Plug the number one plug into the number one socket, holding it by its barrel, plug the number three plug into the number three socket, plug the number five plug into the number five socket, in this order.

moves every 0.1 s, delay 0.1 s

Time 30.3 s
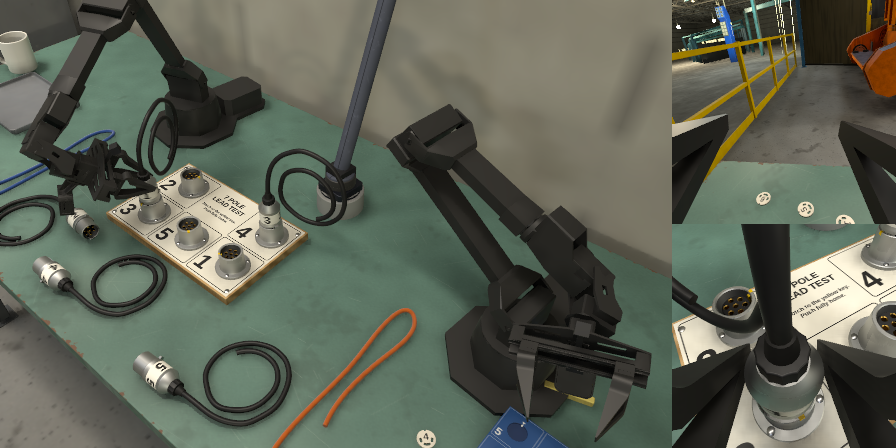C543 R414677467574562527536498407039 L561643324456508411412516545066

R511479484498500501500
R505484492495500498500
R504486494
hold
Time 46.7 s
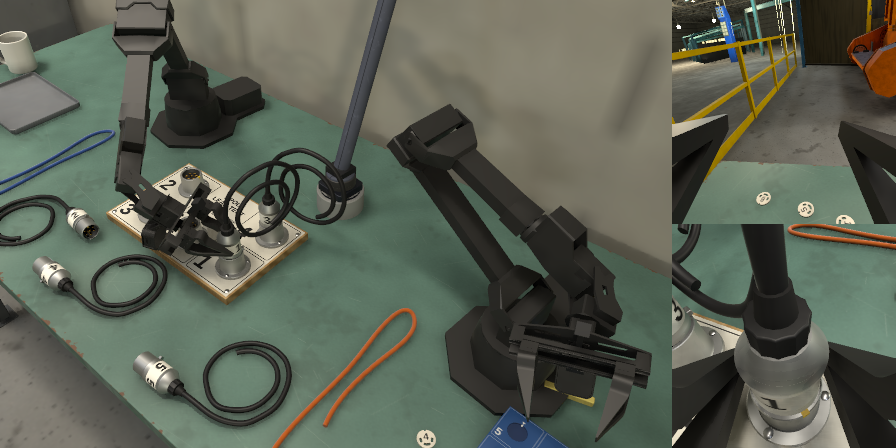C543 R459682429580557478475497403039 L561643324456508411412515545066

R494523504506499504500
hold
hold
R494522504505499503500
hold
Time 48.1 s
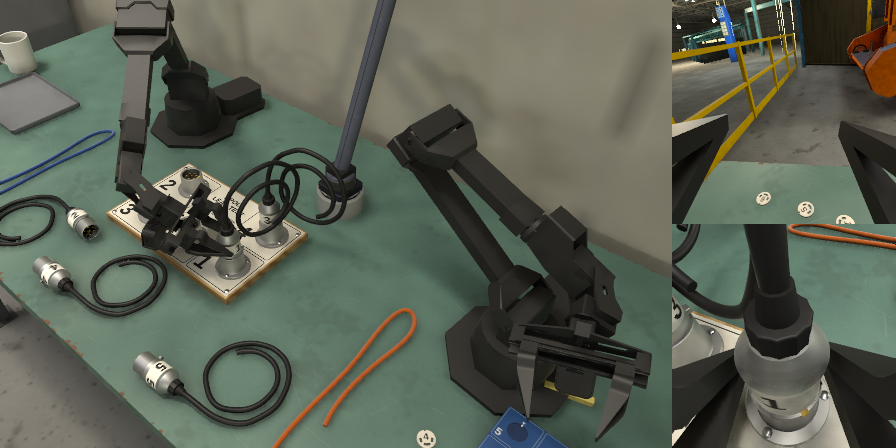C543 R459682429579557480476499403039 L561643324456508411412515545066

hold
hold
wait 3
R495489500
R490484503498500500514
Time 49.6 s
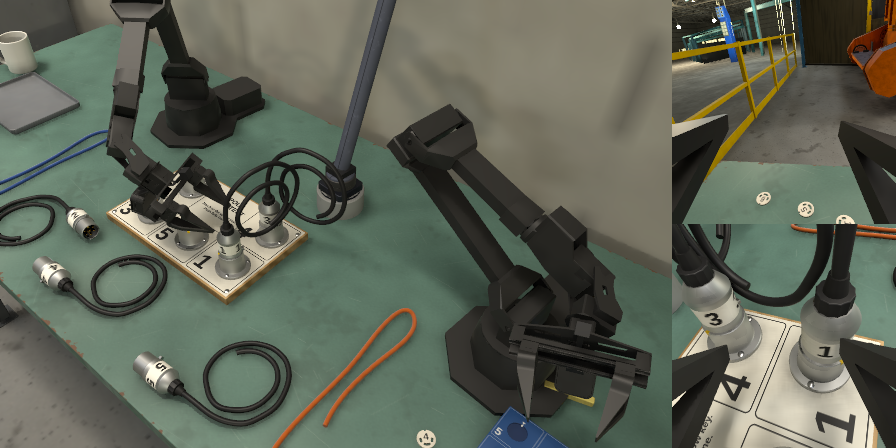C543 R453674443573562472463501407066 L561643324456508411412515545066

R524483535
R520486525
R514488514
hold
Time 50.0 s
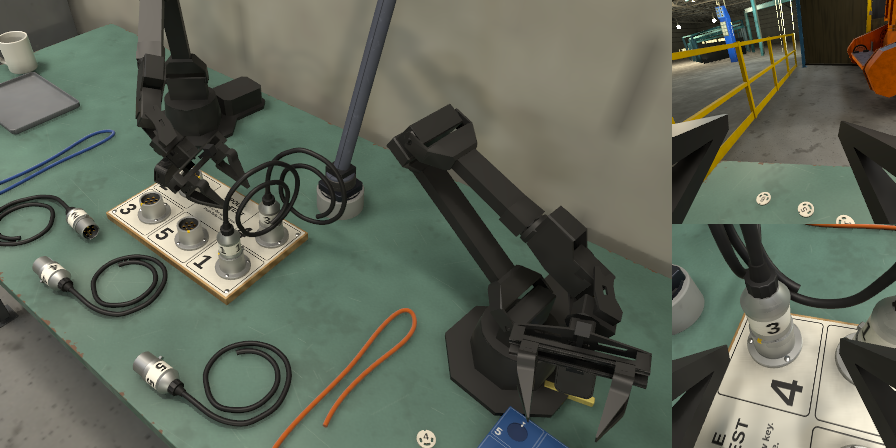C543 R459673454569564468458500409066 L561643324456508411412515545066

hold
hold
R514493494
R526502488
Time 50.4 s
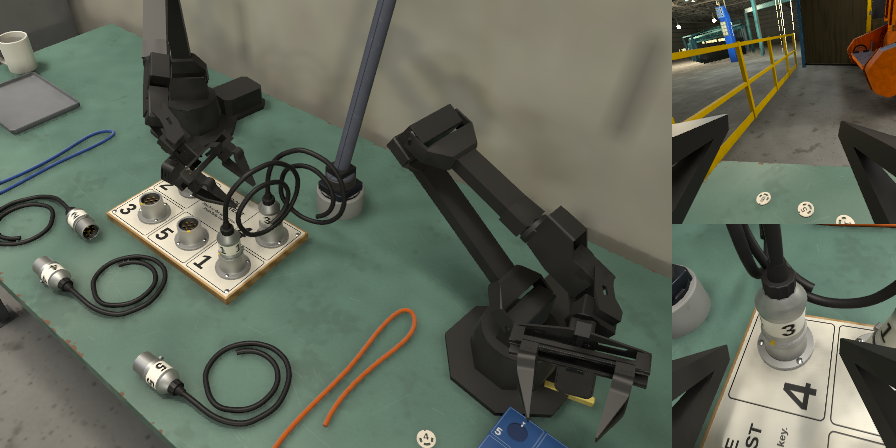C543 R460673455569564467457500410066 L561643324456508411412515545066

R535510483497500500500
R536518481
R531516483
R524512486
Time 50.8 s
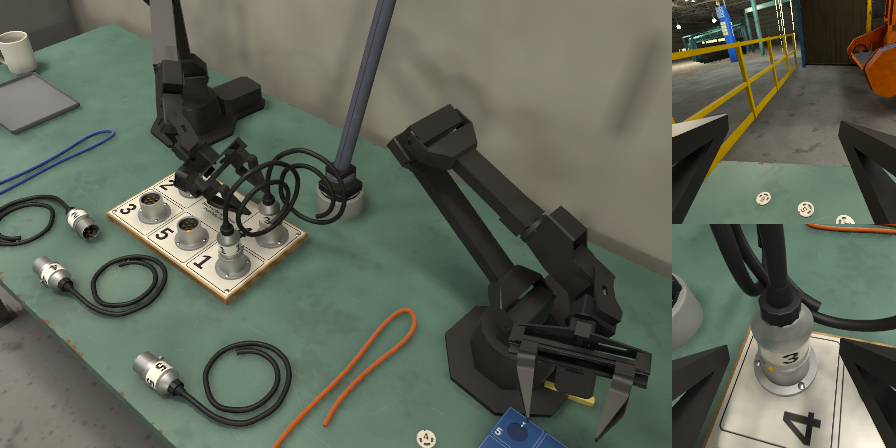C543 R470678451569564466457498410066 L561643324456508411412515545066

R516506489
R510502492498501499500
hold
R504497495
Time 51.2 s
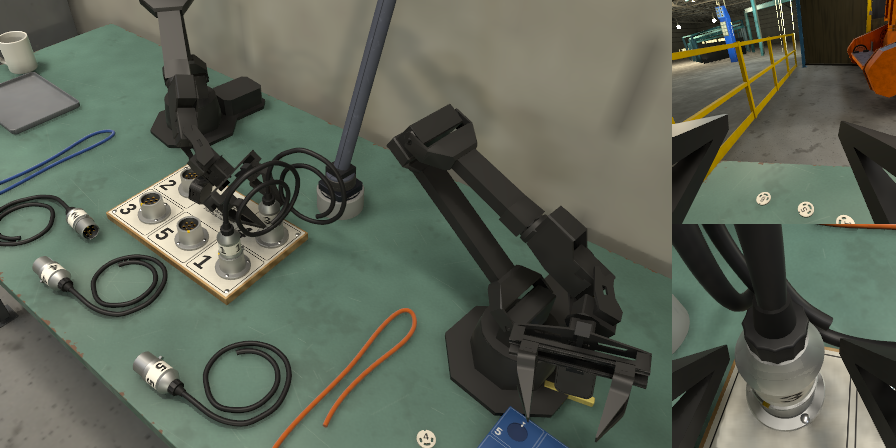C543 R474681449569564466457498410066 L561643324456508411412515545066

R503496496
R503496496499500499460
R502495496499500499460
R502495496499500499460
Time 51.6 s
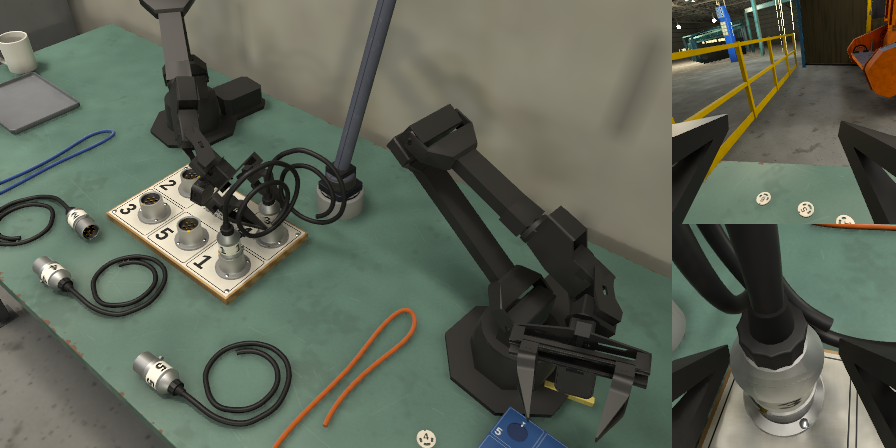C543 R474682448569564466457498410056 L561643324456508411412515545066

R502494497499500499460
R501494496499501499460
R500494495499501499490
R500494495499501499490
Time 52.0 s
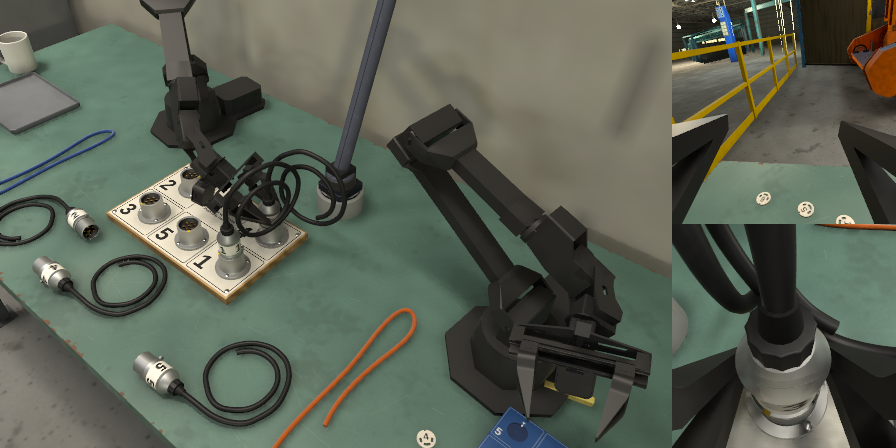C543 R475682449569564466458498409039 L561643324456508411412515545066

R500494495499501499490
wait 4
R499476487497502496500
R500463483496503494500
R511469498494500496500
R519476509491497498500
R507465492492501495500
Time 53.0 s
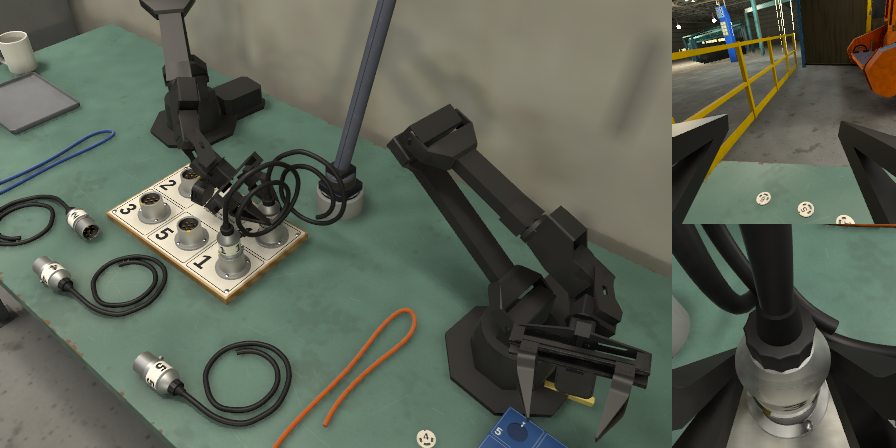C543 R475682449569564467458499409039 L561643324456508411412515545066

R495455475495504491500
R508464490495501493500
R521473506491498496500
R511463493490501494500
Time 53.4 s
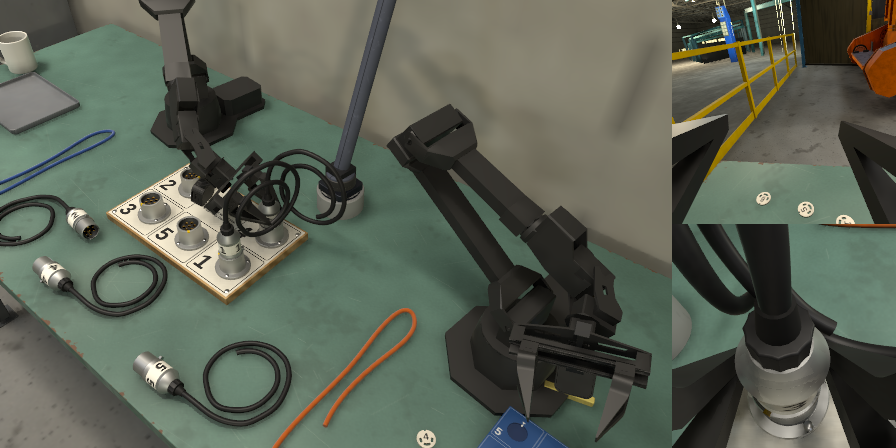C543 R475681449570563468458500409039 L561643324456508411412515545066

R499453479494505491500
R510463495493500493500
R522473511491497496500
R511464497491500494500
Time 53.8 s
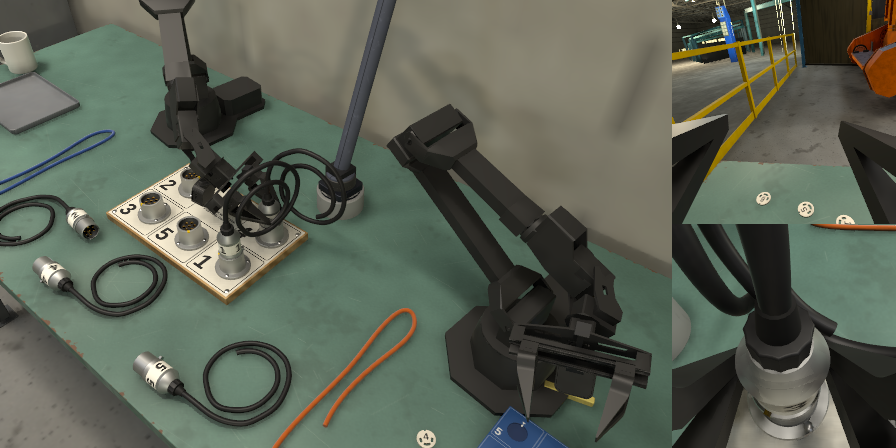C543 R475681449571562466458499409039 L561643324456508411412515545066

R498455482494504491500
R509466497494500493500
R521477511492497496500
R510467495492500494500
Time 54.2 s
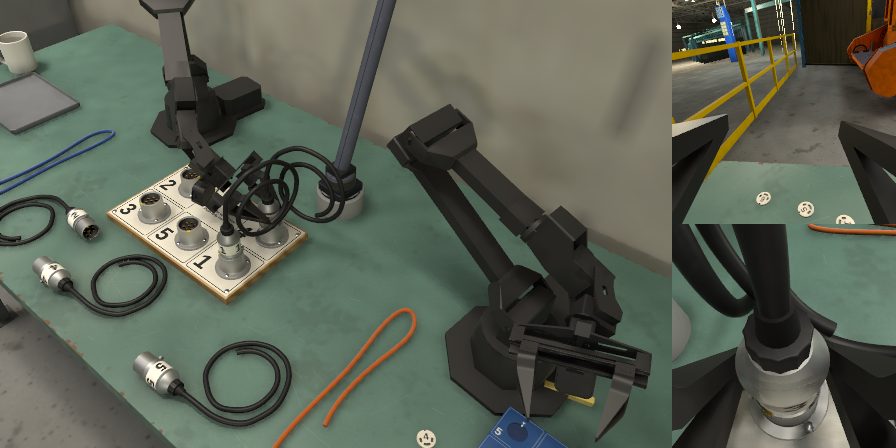C543 R475681449571561465457498410039 L561643324456508411412515545066

R497457478495503491500
R507466493494499493500
R519476507491497496500
R509468492491500494500
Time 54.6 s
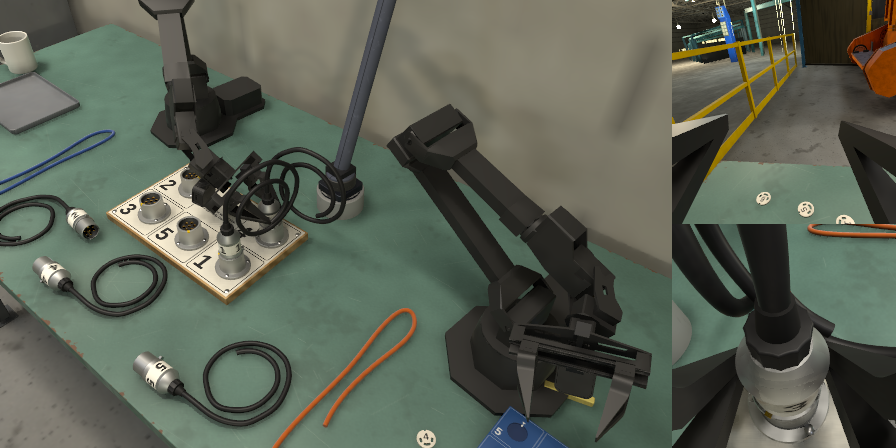C543 R475681449572560465457499410039 L561643324456508411412515545066

R497458476494504491500
R508466490494500494500
R520474506491498497500
R511463491490501495500
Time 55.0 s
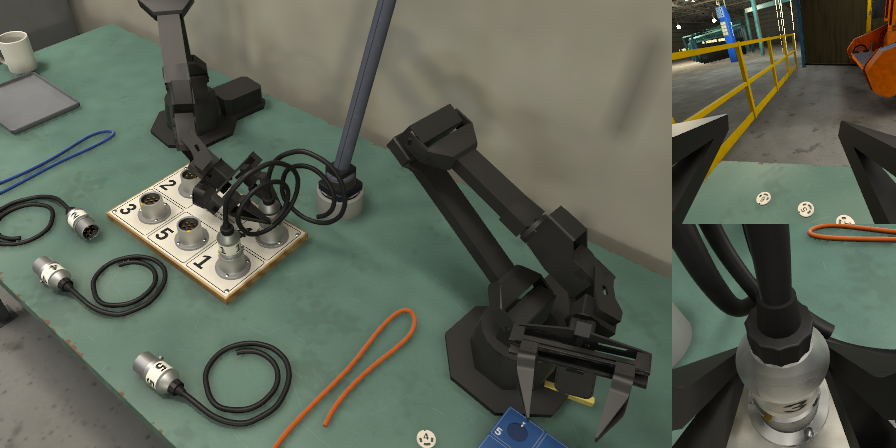C543 R475681449573559465457499410039 L561643324456508411412515545066

R500452475493504491500
R510461489493500494500
R521470504490497496500
R510459488490501494500
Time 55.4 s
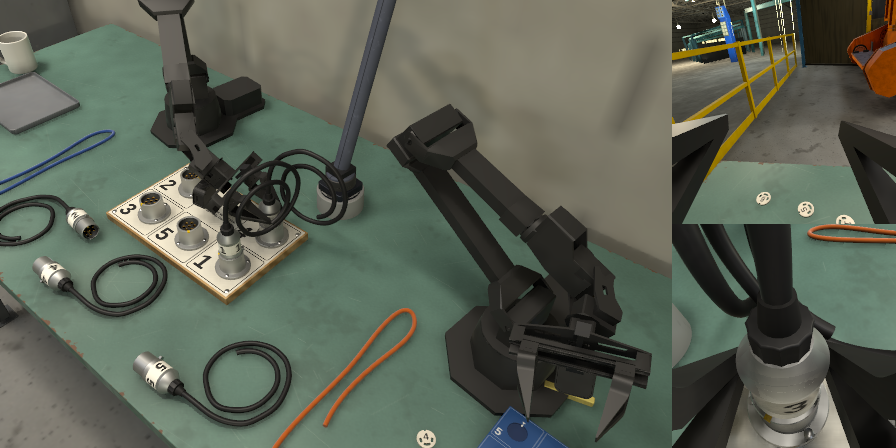C543 R475681449573559465457499410039 L561643324456508411412515545066

R498449471492504490500
R507458487492501493500
R517467503489499496500
R505455487489502493500
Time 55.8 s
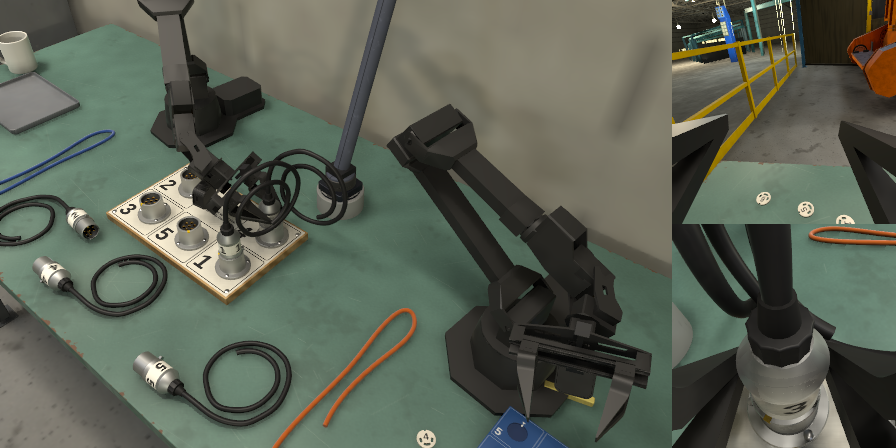C543 R475681449574558465458499409039 L561643324456508411412515545066

R491443472492505489500
R501453488492502492500
R515465506489499496500
R512463501488501496500
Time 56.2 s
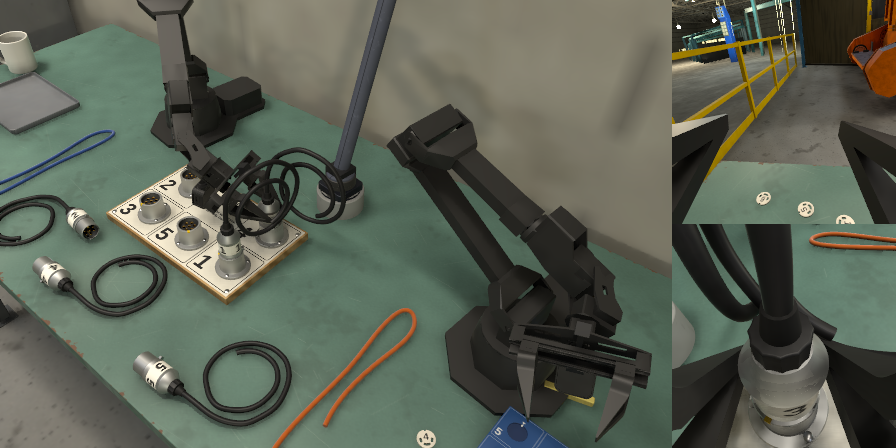C543 R475680449575556465458499409039 L561643324456508411412515545066

R505457492490503494500
R503455489493502492500
R503454488
R504455488493502492500
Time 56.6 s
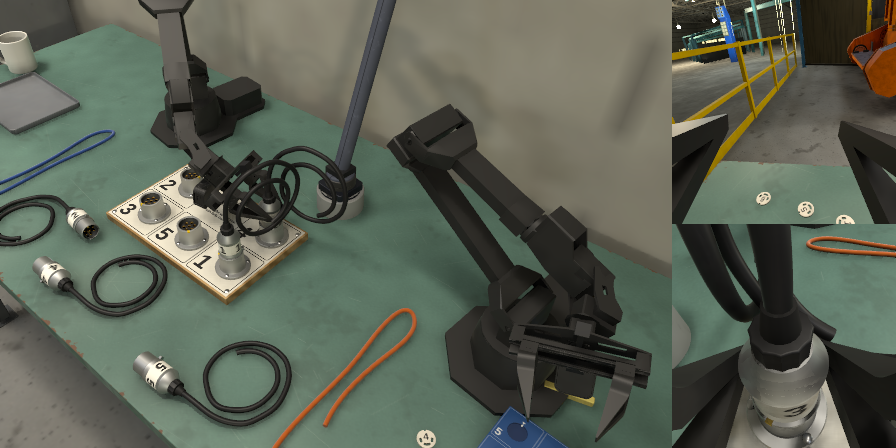C543 R475679449574556463457497410039 L561643324456508411412515545066

R504455488
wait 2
R501456483495503493500
R501458482498503493500
R512469497495499496500
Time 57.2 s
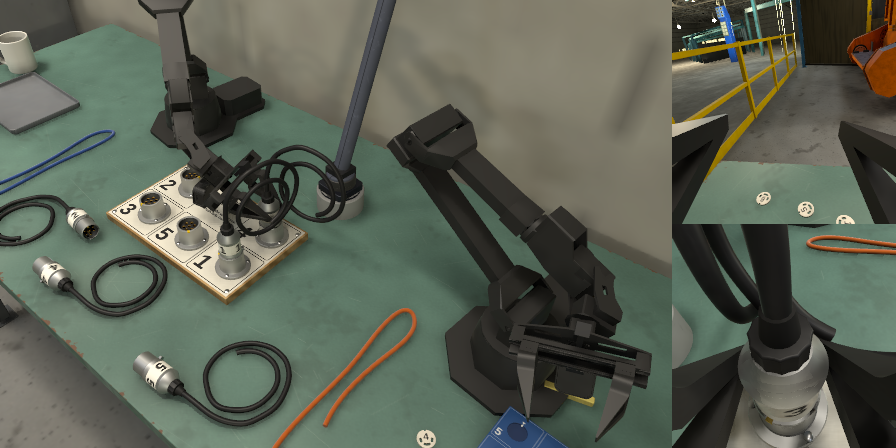C543 R475679449574556464457500410039 L561643324456508411412515545066

R521479511491496499500
R507473495492500496500
R494465479497504493500
R505474495496500495500
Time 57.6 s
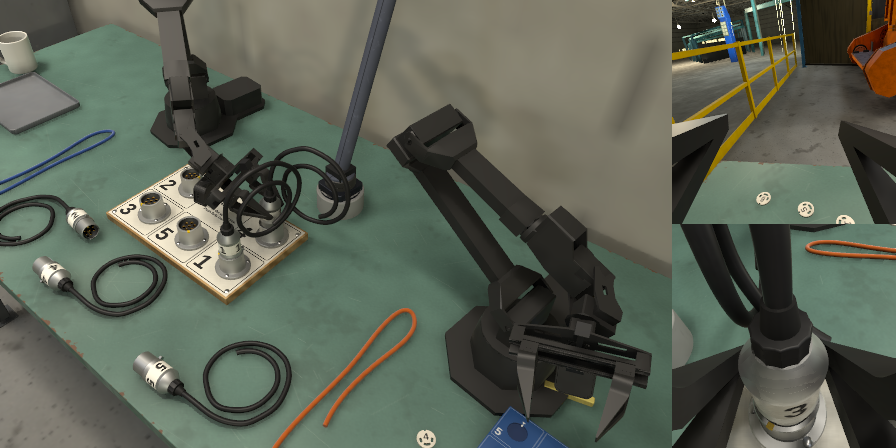C543 R476677448575555463457499410039 L561643324456508411412515545066

R518484512492496498500
R506482499493499498500
R494471481498504494500
R506479494499501496500
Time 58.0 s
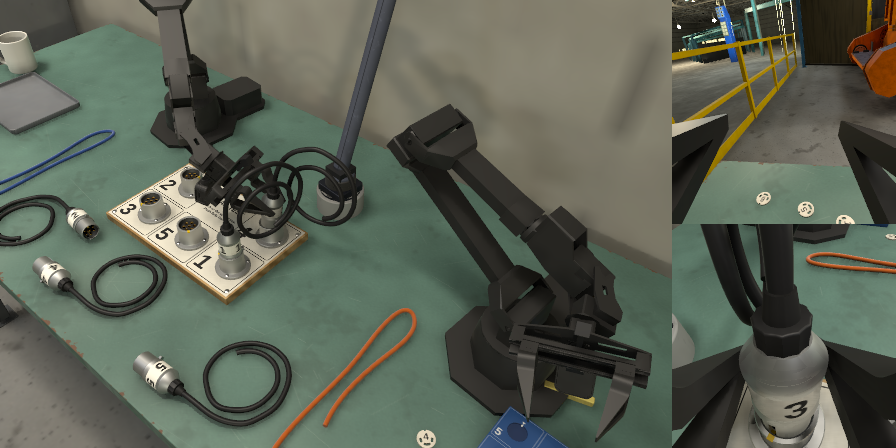C543 R477675448576553462457498410039 L561643324456508411412515545066

R517492511495497500500
R505492502496499499500
R489482486499503495500
R494490498499501497500
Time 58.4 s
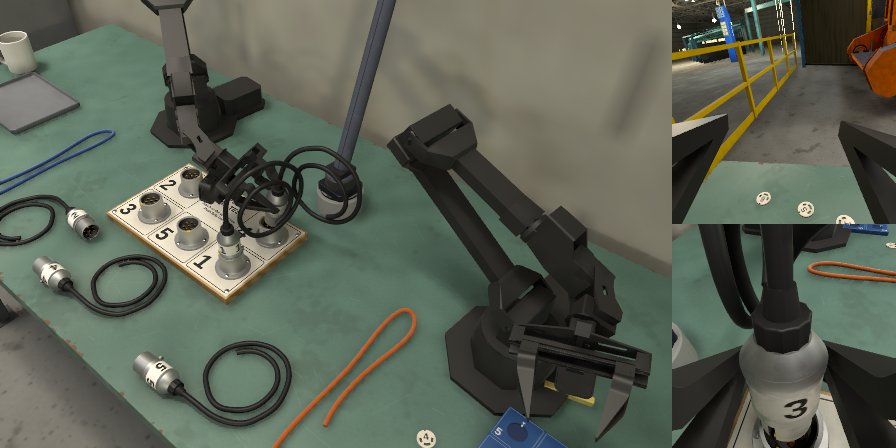C543 R478673448577551462457497410039 L561643324456508411412515545066

R508500516495497501500
R503495506497499499500
R487482487500503494500
R495487498500501496500
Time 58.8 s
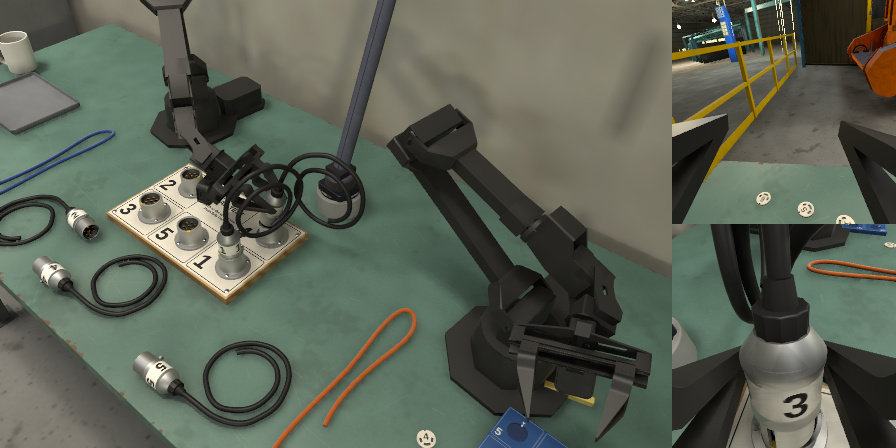C543 R477674449577550462457497410039 L561643324456508411412515545066

R509499514495497500500
R504493503496499499500
R491479482500503495500
R498485495500502497500
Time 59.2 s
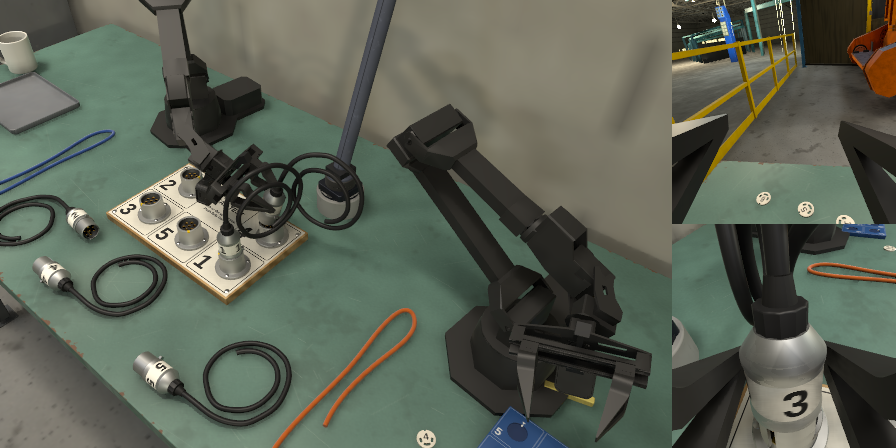C543 R476674449578549461457497410039 L561643324456508411412515545066

R512496513495498501500
R506492505496499499500
R490477483499503494500
R490475481500504494500
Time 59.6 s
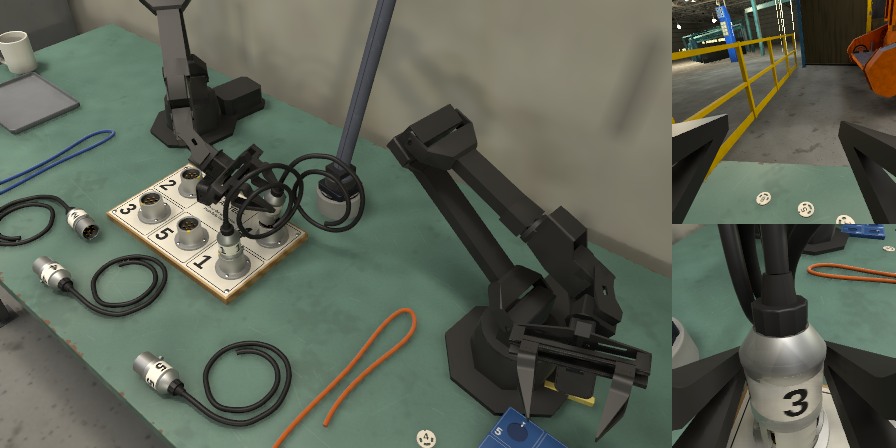C543 R476674449578548461457497410039 L561643324456508411412515545066

R500483491497501497500
R509494503
hold
hold
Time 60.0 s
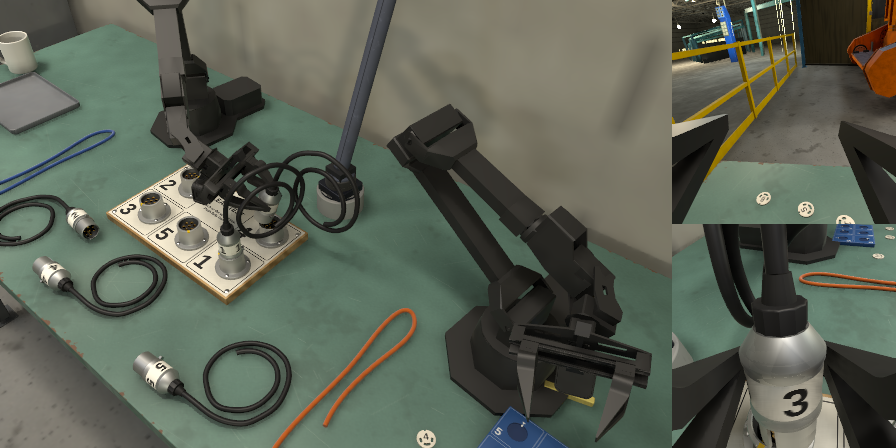C543 R476672447579546460456497410039 L561643324456508411412515545066

hold
hold
hold
hold
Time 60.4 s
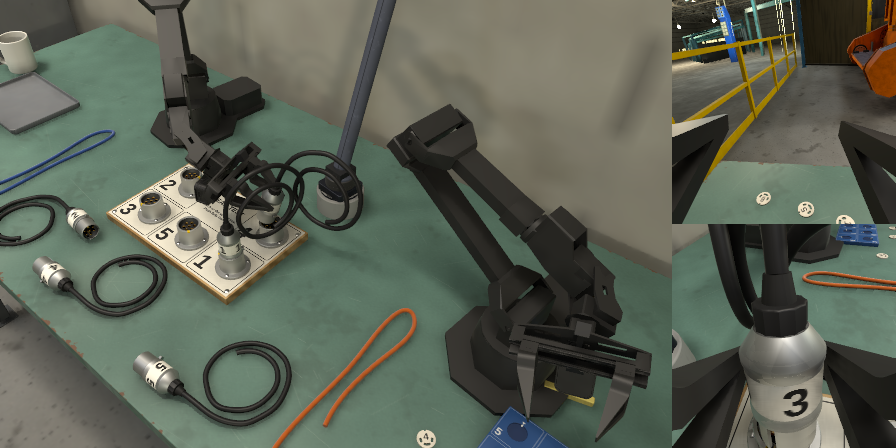C543 R477672447579546460456497410039 L561643324456508411412515545066

R502492500498500499500
hold
hold
hold
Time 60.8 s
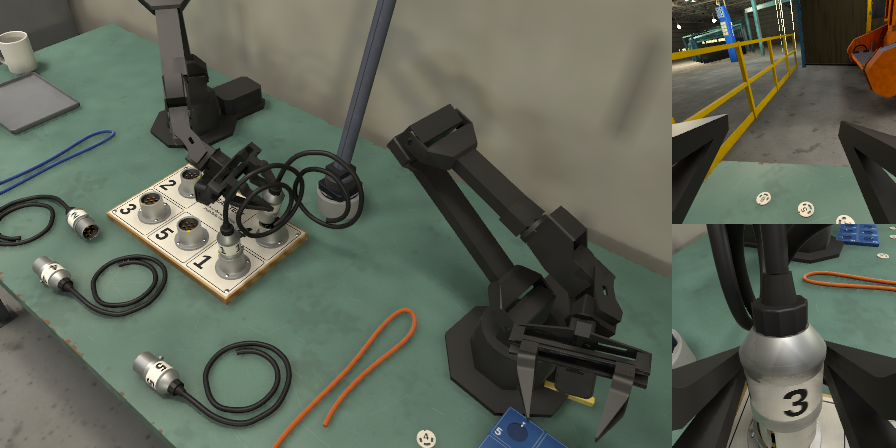C543 R477672448579546460457497410039 L561643324456508411412515545066

hold
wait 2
R496482506497500499500
R489473515496499499500
R477466525496494499500
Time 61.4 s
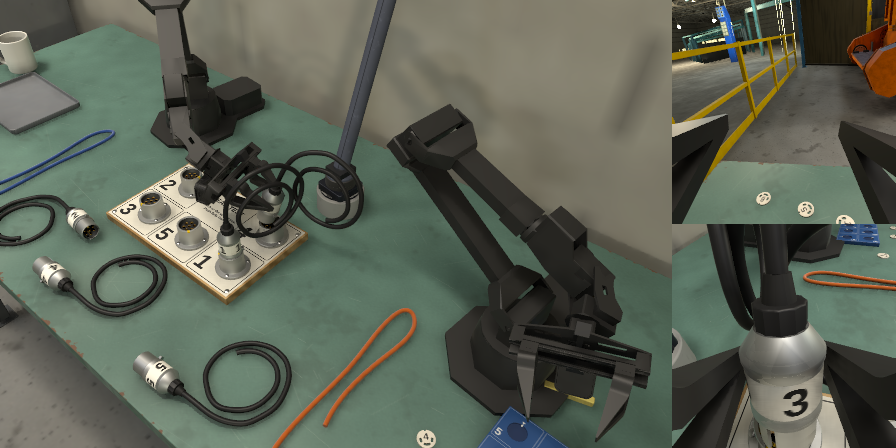C543 R476673449579547461457497410039 L561643324456508411412515545066

R467462531495487499500
R461470532496479499500
R458481530497472500500
R458486528498467501500
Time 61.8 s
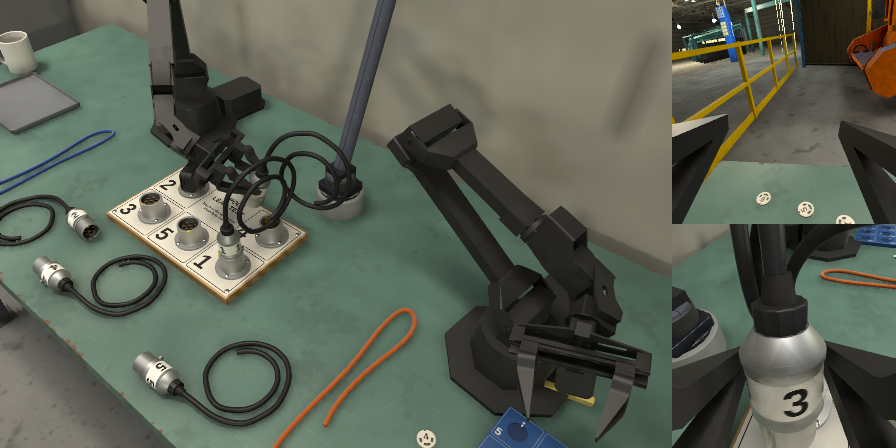C543 R467668458584547473471497404039 L561643324456508411412515545066

R459488525498465501500
R458494525499463501500
R458497524500463501500
R458498523500462501500
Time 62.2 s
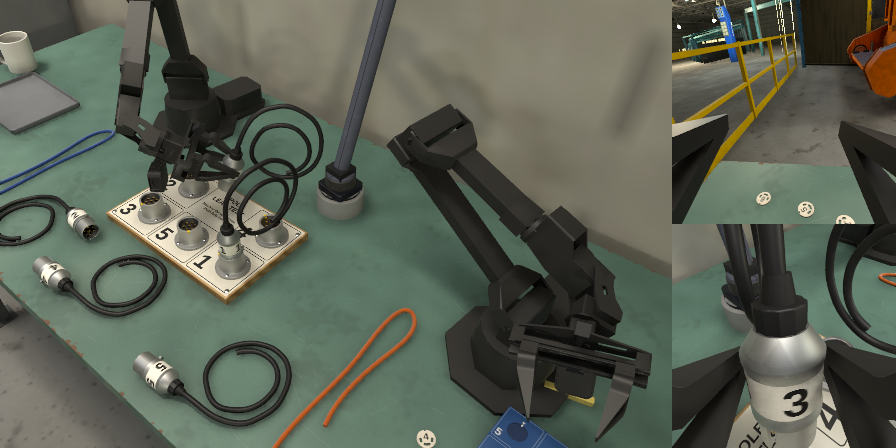C543 R455666467587549506509496400039 L561643324456508411412515545066

R459499523500462501500
R460500522500461501500
R460500521500460501500
R459501519500460502500
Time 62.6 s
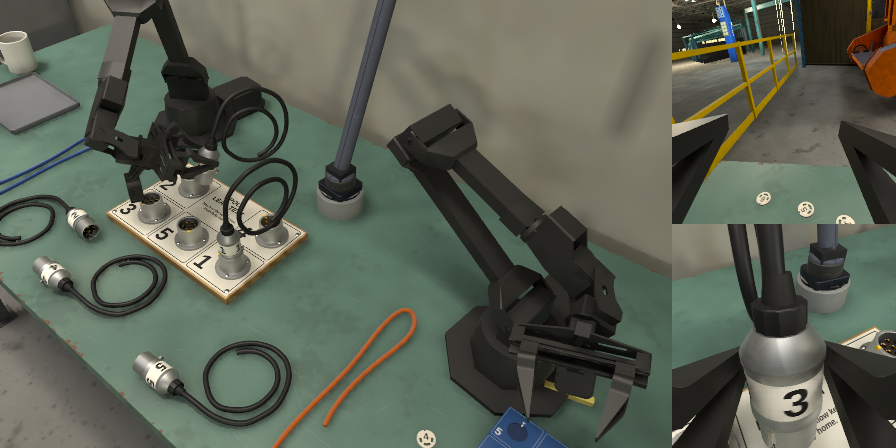C543 R442667475576550541549497413039 L561643324456508411412515545066

R459502518500460502500
R460504517501461502500
R462506517501461502500
R463509514501464502500
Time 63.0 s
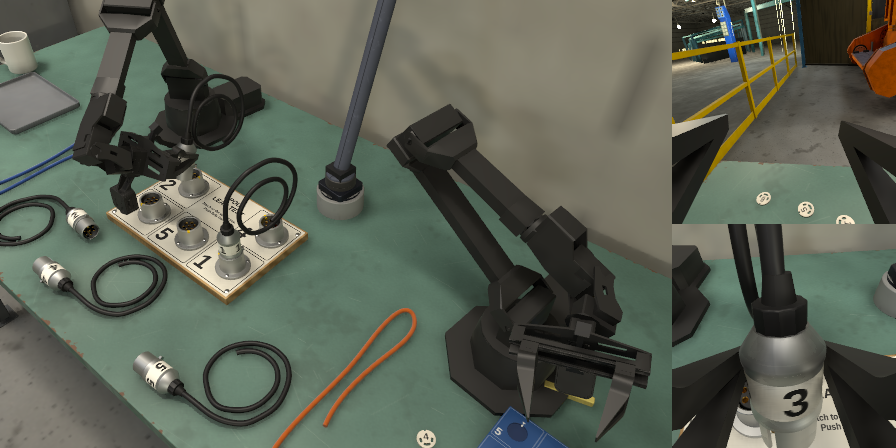C543 R430669481552551569581498441039 L561643324456508411412515545066

R465512511500467502500
R472515508500476502500
R479516506500485502500
R487512503
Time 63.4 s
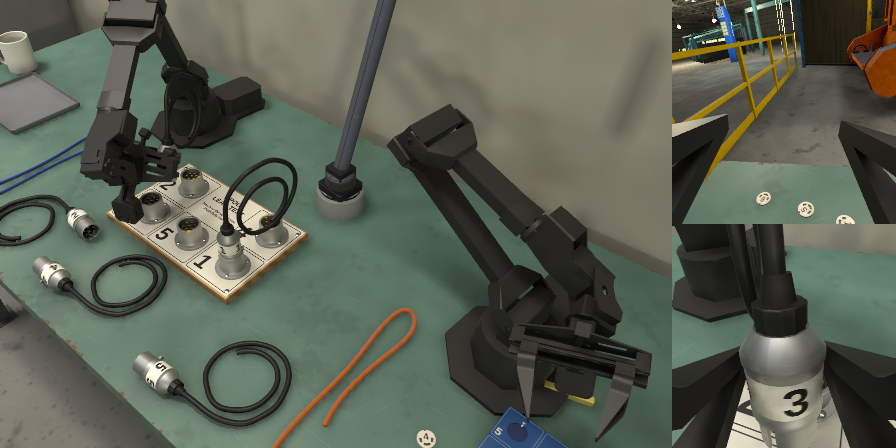C543 R419674485526551582596500471039 L561643324456508411412515545066

hold
hold
hold
hold
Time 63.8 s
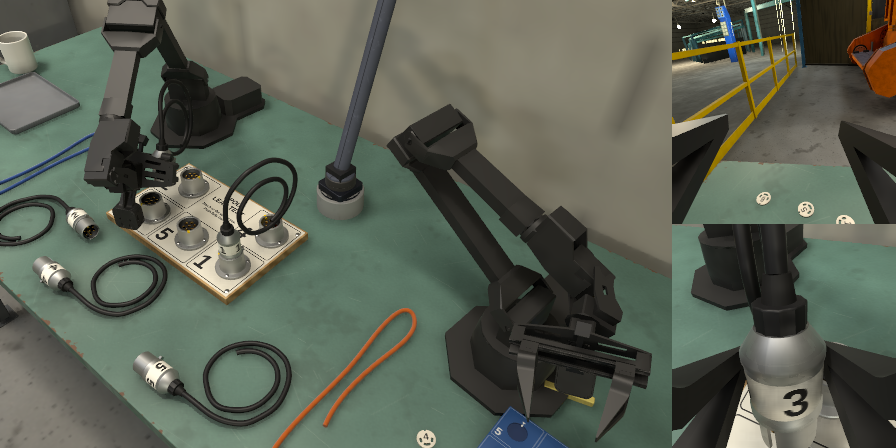C543 R417677486522551583597501474039 L561643324456508411412515545066

hold
hold
hold
hold
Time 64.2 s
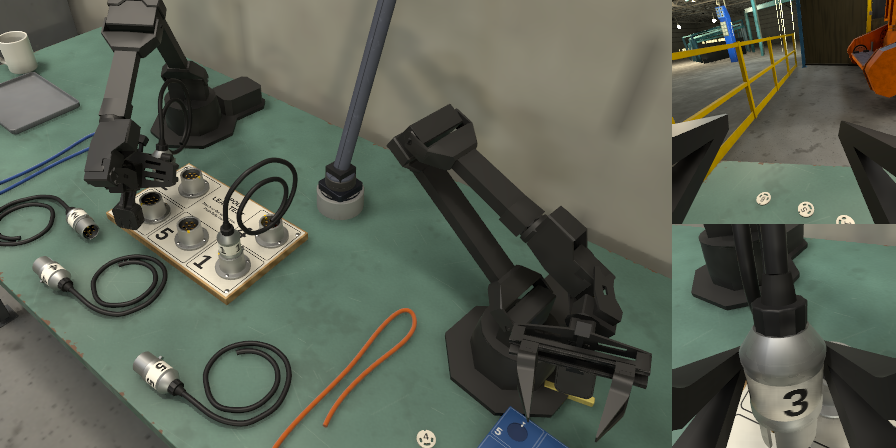C543 R417677486521551583597501475039 L561643324456508411412515545066

hold
hold
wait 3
R498504498
R496509495499499499500
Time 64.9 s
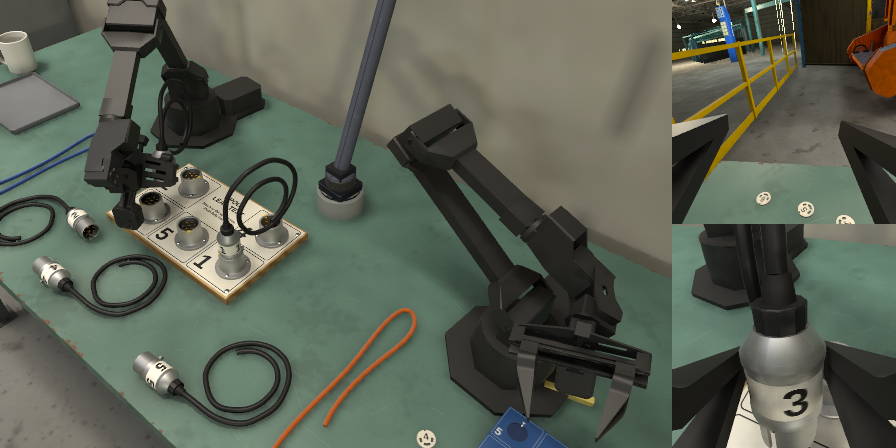C543 R417677486521551583597501475039 L561643324456508411412515545066

R495509492
R495503490497499500500
R497494490492499501500
R498488490488499502500
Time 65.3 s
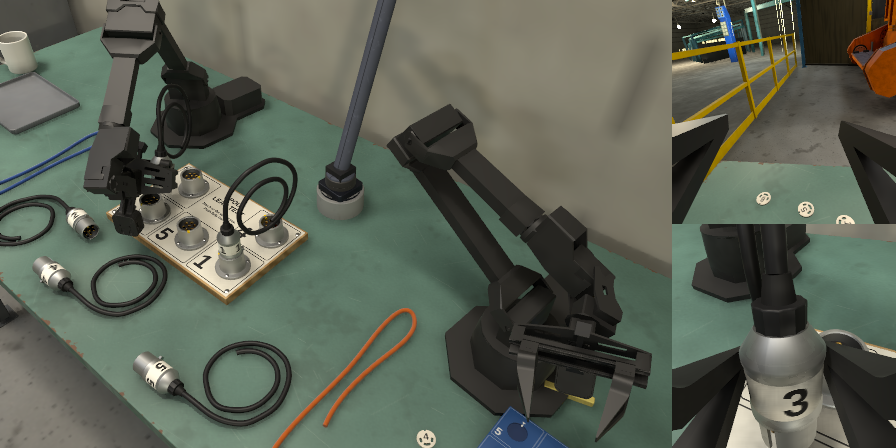C543 R416680484521551583597500476039 L561643324456508411412515545066

R498485489484499503500
R498482488482499503500
R498481488481500504500
R498484488483500503500
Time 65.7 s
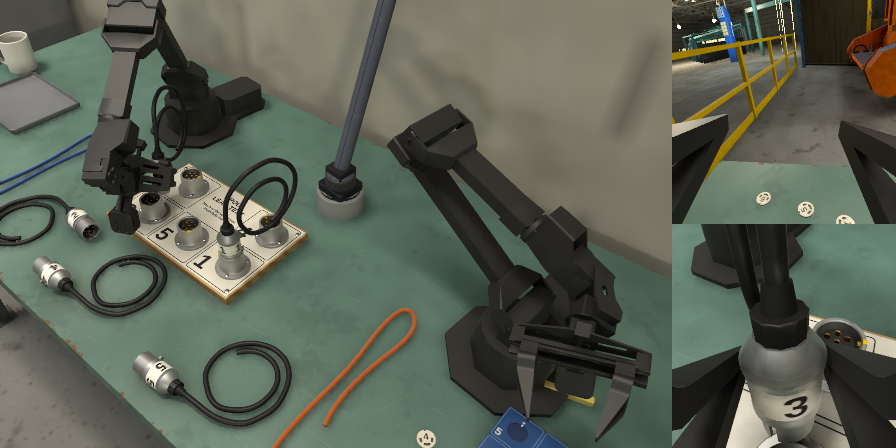C543 R415679482519561577597500476039 L561643324456508411412515545066

R499490490
R499495492493500501500
R499495494
R500492496
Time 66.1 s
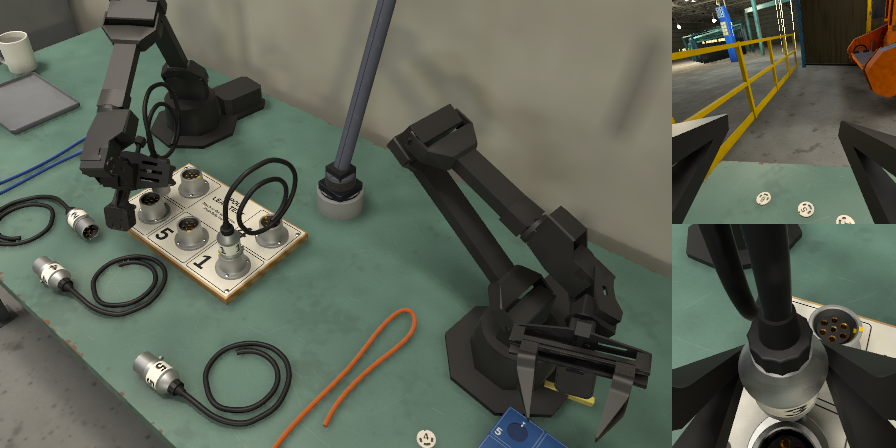C543 R415679480518566573597500476039 L561643324456508411412515545066

R501485498495500501500
R502476499494500501500
R501468497493500501500
R500462492493499501500
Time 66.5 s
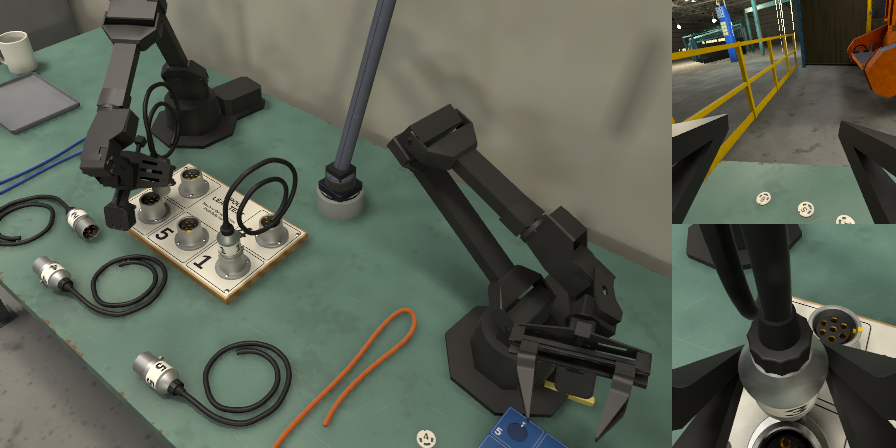C543 R415678480518566573597500476039 L561643324456508411412515545066

R496469482495497501500
R493480473498495501500
R491490471499494501500
R492500474501494500500
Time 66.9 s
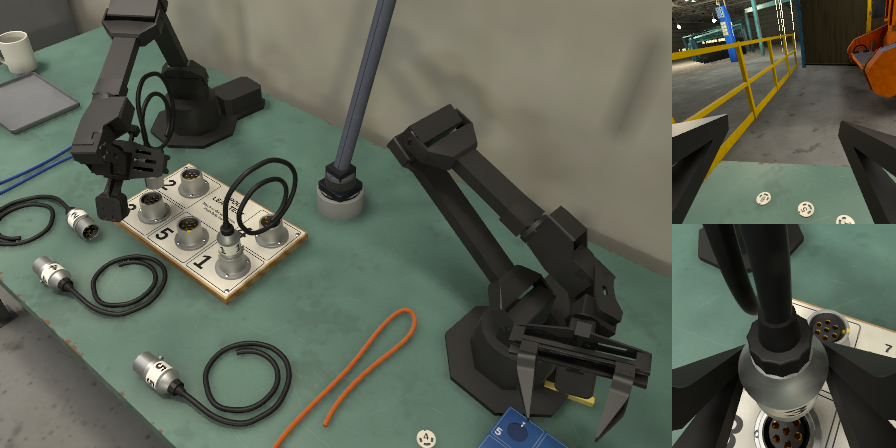C543 R413672474515568572598501479039 L561643324456508411412515545066

R495500482
hold
hold
hold
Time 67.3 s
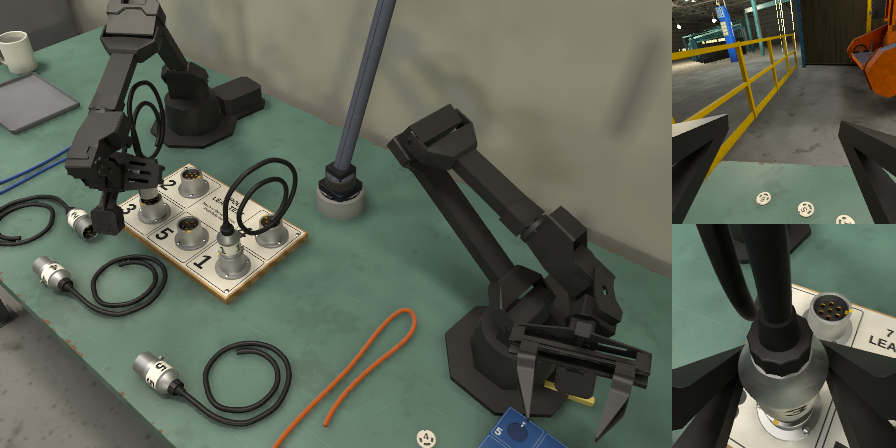C543 R412673470513567573598501482039 L561643324456508411412515545066

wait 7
R501498498501499500500
R501500499504499499500
R500500498505498499500
R500499498504498499500
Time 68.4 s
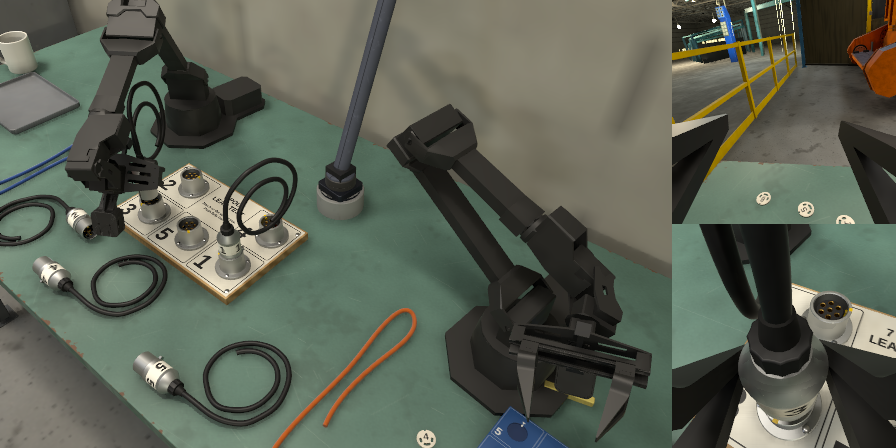C543 R412674470513565575598501483039 L561643324456508411412515545066

hold
R500496498501499500500
R501496498
hold
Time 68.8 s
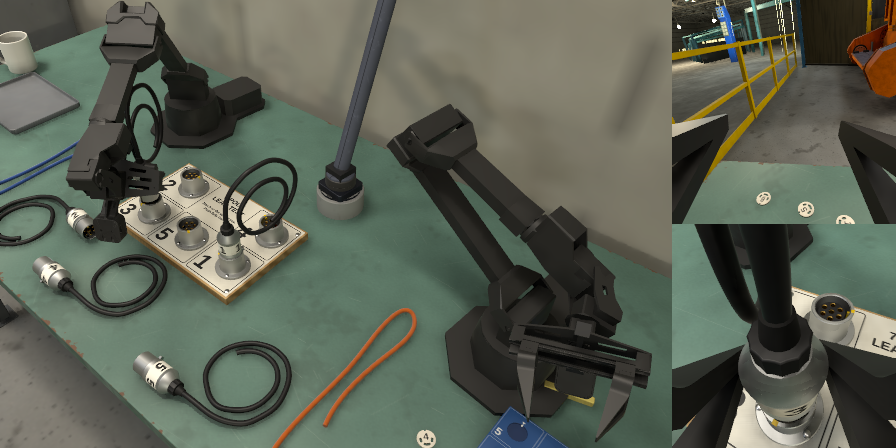C543 R412674470512562577599501484039 L561643324456508411412515545066

hold
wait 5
R502498499499500500500
R503501500
R502506500
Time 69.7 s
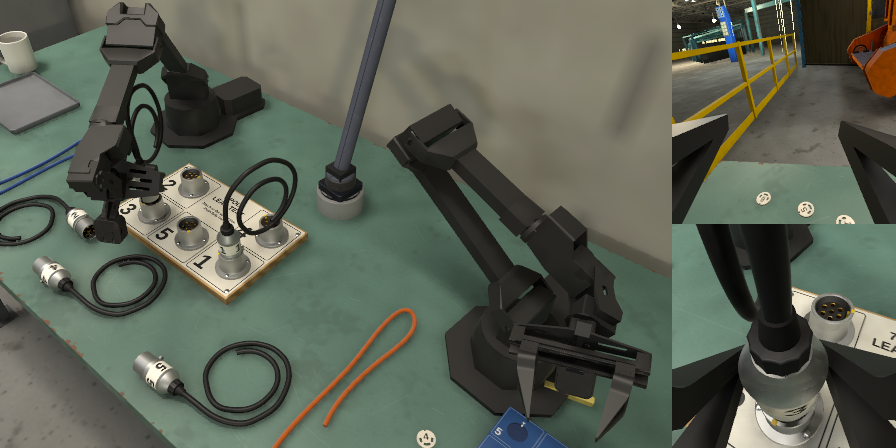C543 R412675470512562577599501484039 L561643324456508411412515545066

R502509500499501499500
R501507500
hold
hold
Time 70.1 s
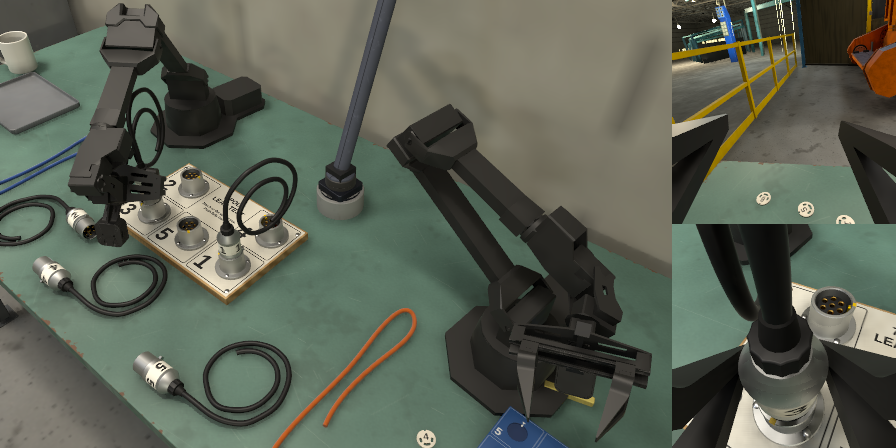C543 R412677470513562577599501483039 L561643324456508411412515545066

hold
hold
R501503500500500500500
R501508500
R501512500
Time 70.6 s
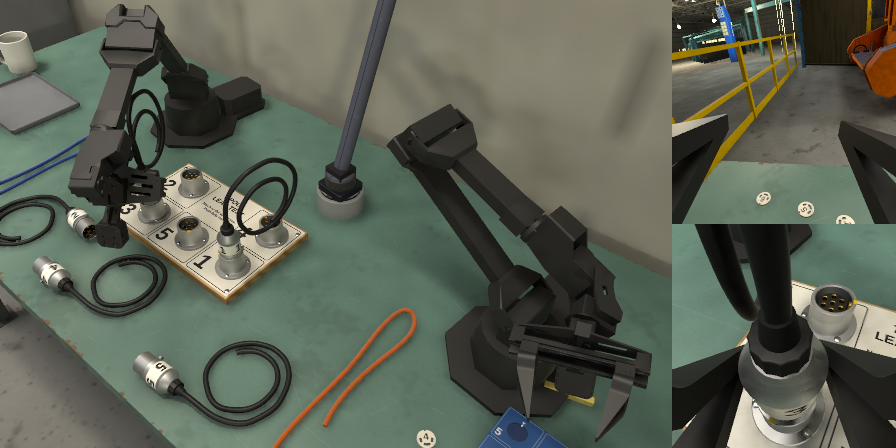C543 R412679470513562577599501483039 L561643324456508411412515545066

R502513500500500501500
R507510499500499502500
R510508499501499503500
R497509500500501499500
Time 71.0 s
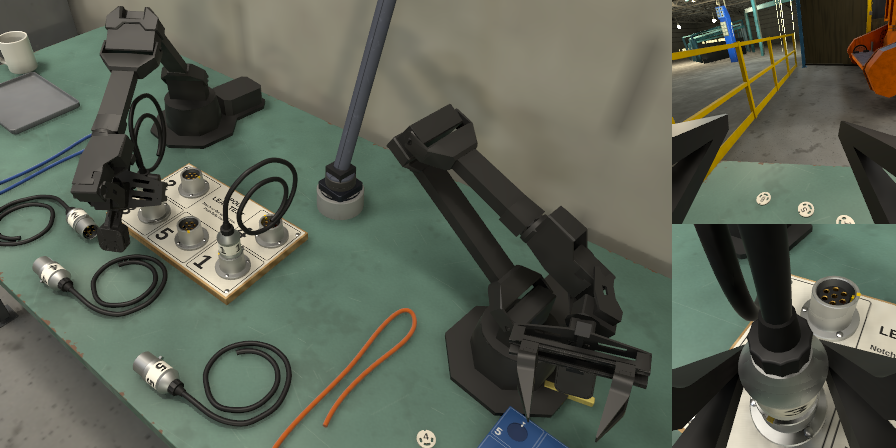C543 R412680470512562577598503483039 L561643324456508411412515545066

R486511501499502494500
R500509499500500498500
R515507497501498505500
R502510500500500503500
